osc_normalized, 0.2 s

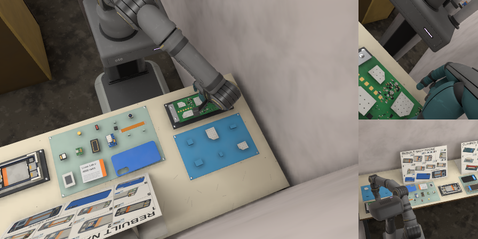R 434 170 53, 4 2 -100, -100 0 -4, 38, tips 13 5 105, 13 75 106, 5 37 62. Base. Camera 789 -75 879, -34 17 -93, 36 93 4

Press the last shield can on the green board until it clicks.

[0.039, 0.017, 0.227, 0.113, -0.225, -0.001, -0.46, 0.000, -0.047, -0.012, 0.000, 0.048, -0.011, 0.000, 0.000, 0.000, 0.000, 0.000, 0.000]
